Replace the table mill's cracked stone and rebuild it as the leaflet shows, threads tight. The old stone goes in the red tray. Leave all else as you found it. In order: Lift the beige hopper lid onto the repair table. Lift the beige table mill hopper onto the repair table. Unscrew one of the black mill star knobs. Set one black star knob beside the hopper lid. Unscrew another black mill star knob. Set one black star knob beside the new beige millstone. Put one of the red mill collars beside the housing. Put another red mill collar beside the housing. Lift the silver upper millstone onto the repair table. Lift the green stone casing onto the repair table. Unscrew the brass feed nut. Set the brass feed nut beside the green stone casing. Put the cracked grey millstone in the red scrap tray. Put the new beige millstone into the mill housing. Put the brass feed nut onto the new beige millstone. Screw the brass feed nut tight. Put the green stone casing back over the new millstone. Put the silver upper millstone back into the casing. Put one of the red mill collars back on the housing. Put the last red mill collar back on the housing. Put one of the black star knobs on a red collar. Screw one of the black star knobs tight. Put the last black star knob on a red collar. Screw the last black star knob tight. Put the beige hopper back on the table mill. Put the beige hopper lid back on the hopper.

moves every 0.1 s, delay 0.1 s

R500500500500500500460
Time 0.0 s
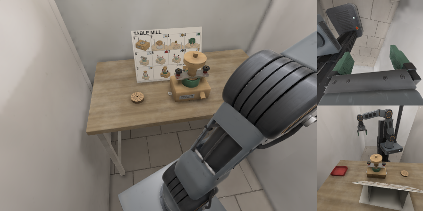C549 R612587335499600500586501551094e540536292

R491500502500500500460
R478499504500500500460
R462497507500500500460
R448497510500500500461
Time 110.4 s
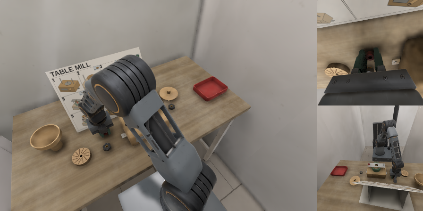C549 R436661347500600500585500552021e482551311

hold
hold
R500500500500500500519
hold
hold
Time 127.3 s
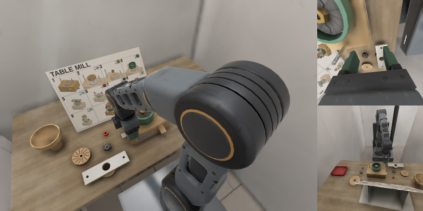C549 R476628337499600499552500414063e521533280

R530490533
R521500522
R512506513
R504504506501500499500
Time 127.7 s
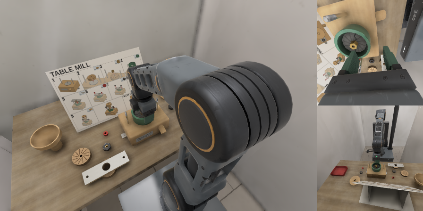C549 R487625349499600499552500415063e520533283

hold
hold
hold
R501501500500500500469
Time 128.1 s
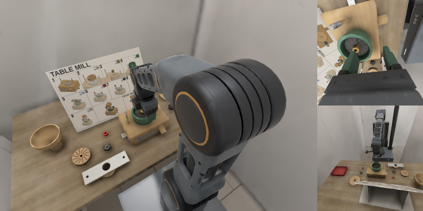C549 R487626350500600500552500414063e519533284

hold
R500500500
hold
hold
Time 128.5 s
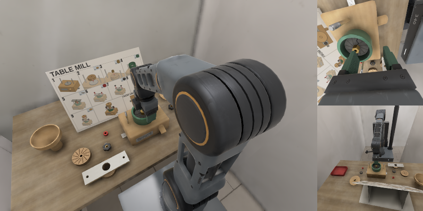C549 R487626350500600500552500414061e519533284

hold
hold
hold
hold
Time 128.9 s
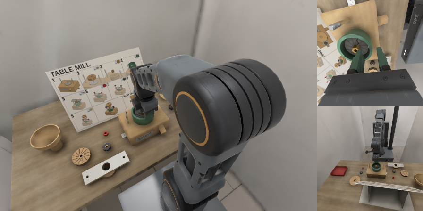C549 R487626350500600500552500414032e519533284

hold
R500504500
R500514500
R500521500
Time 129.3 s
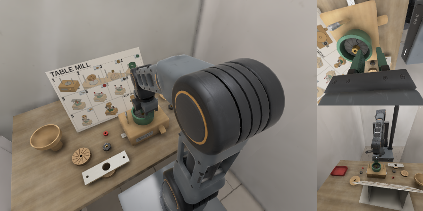C549 R487629350500600500552500414032e519534285

R500521500
R500516500
hold
R500501500
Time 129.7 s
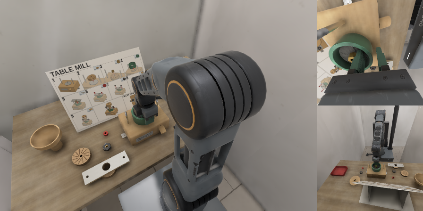C549 R487635350500600500552500414032e517534289

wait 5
R500500500500500500468
hold
hold
hold
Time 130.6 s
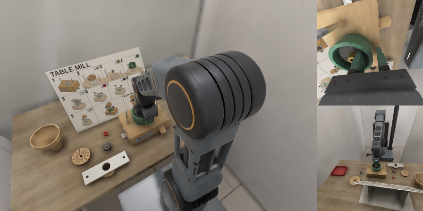C549 R487635350500600500552500414032e517534289

hold
hold
hold
hold
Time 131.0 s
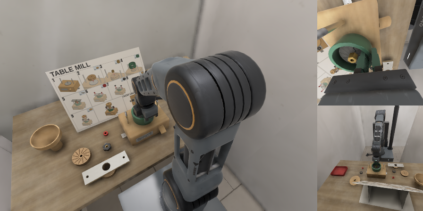C549 R487635350500600500552500414012e517534289

R500497500
R500491500
R500481500
R500469500
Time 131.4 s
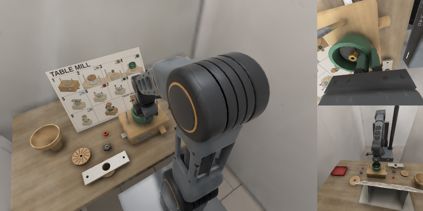C549 R487631349500600500552500414012e518534286

R500461500
R500456500
R505456501
R516460504
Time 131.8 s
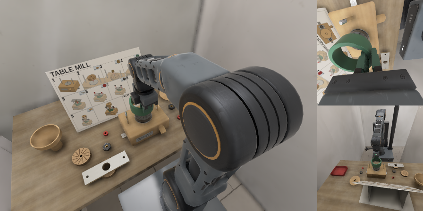C549 R488613350500600500552500415012e522533278

R530473507
R544494510
R553510512500500499500
R557516513
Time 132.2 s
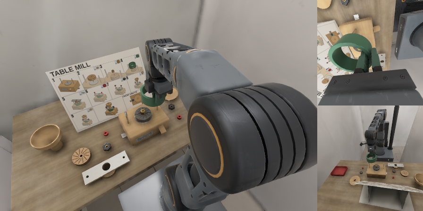C549 R506608354499600500552500414011e522534274

R557517513
R557518512
R557518512
R557517512
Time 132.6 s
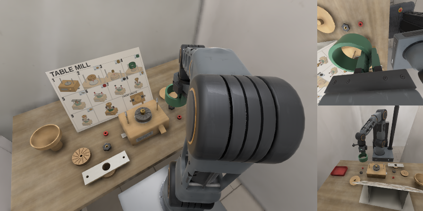C549 R530615359499600500552500414011e521533282

R556518512
R553521512
R544527510
R529535507
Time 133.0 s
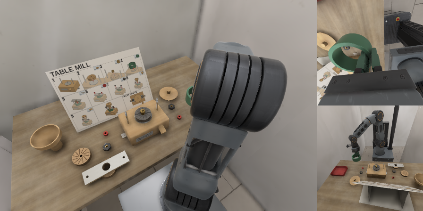C549 R554626365499600500552500414011e526535295

R515539504
R505540501500500499500
R501539500
R500539500
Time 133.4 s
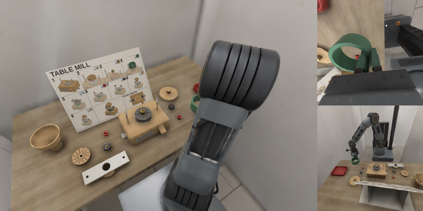C549 R556644366500600500552500414011e531538305

R500534500
R500526500
R500518500
R500511500
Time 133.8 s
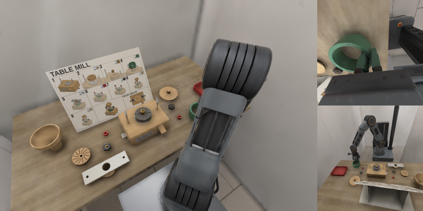C549 R556654366500600500552500414011e534541313

R500507500
hold
hold
R499501499500500500523
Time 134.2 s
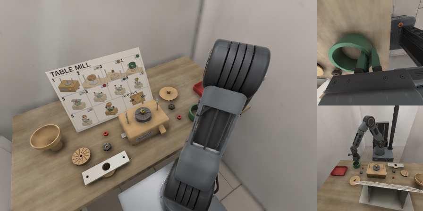C549 R556655366500600500552500414011e535542314

hold
hold
R500501500
hold
hold
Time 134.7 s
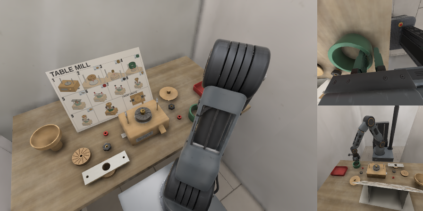C549 R556656365500600500552500414030e535542314

R500498500
R500490500
R500479500
R497467500
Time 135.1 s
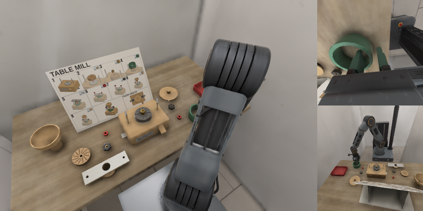C549 R556653365500600500552500414034e534540311

R492459499500501500500
R478461498500507500500
R463467497500514500500
R451474497500519500500
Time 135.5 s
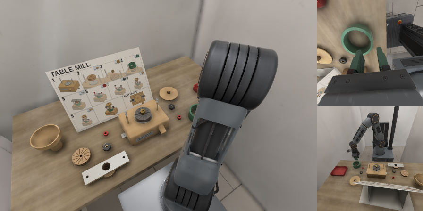C549 R547635365500600501542500409034e526536298

R445480496500522501500
R443483495499524501500
R443483496499525501500
R443483496500525501500
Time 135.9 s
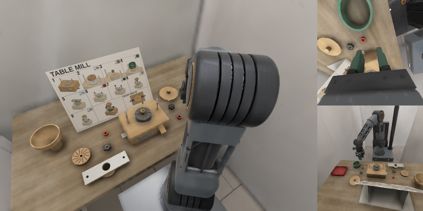C549 R523626363501600500508500400034e521534289

R442482495500525501500
R442482495500524501500
R443483496500523501500
R444489496500522501500
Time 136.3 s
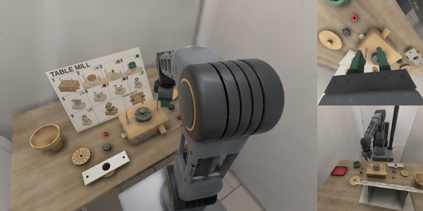C549 R501619361501600500477500403034e519534286

R447497496500521501500
R463514497500513501500
R481530499
R493536500
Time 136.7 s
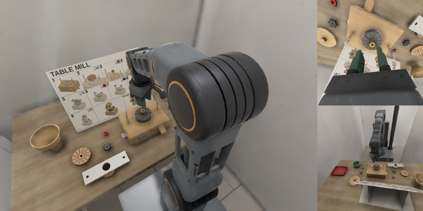C549 R483621359501600500455501411034e516534291

R498533500
R499525500
R500518500
R500510500
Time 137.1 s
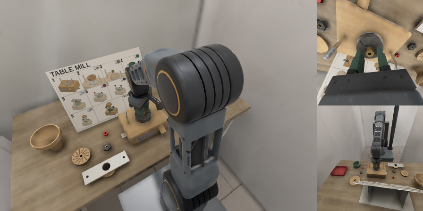C549 R482634359500600500454500411034e513536297

hold
hold
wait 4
R500501500500500500466
hold
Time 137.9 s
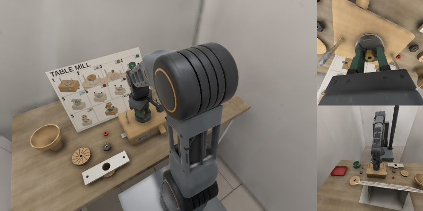C549 R482635359500600500454500411034e512536297

hold
hold
hold
R500500500
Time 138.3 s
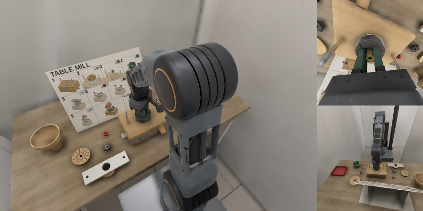C549 R482636359500600500454500411020e512536297

hold
hold
R500500500500478500500
R500500500500455500500
R500500500500447499500
